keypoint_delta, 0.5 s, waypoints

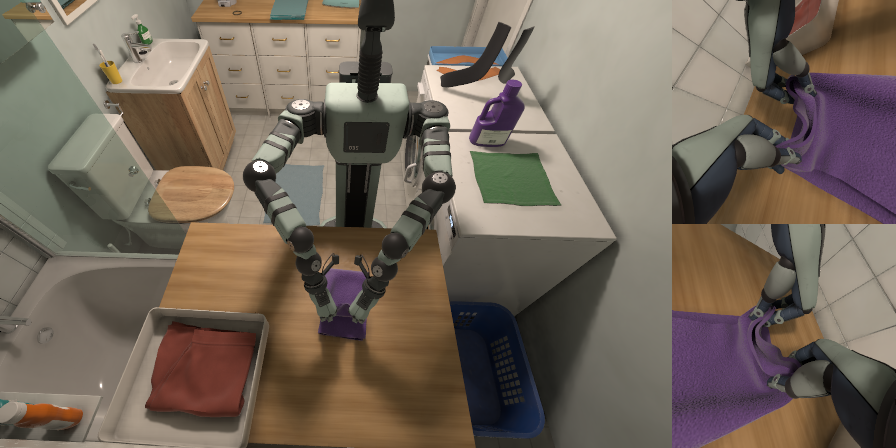R -27 930 343, -5 100 8, 45 10 -89, 0, tips 15 35 105, 17 49 105, 5 46 106, -10 40 102. L 66 929 337, 4 100 8, 61 -9 78, 0, tips 16 -35 106, 19 -47 107, 3 -42 106, -11 -38 102. Base. Camera 1821, 0 81 58, 100 0 0

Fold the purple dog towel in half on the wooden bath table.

R500519488494499505490500513t505543469i499474485m499484491r500500500 L497520487509498509509500509t505452467i496531483m501514491r500500500 B500500500
